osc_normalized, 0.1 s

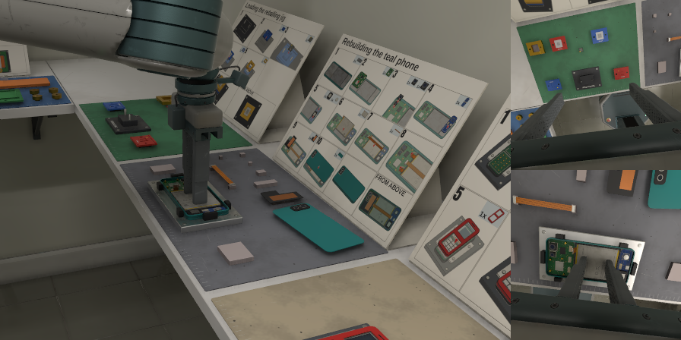R 547 -191 853, 0 0 -100, 3 -100 0, 36. L 555 247 1072, 0 0 -100, 0 -100 0, 128. Base. Camera 228 -1166 1314, 38 85 -38, 92 -39 4

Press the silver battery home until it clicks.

[0.004, 0.003, 0.030, 0.000, 0.003, -0.082, 0.43, 0.000, 0.000, 0.000, 0.000, 0.000, 0.000, -1.00, 0.000, 0.000, 0.000]
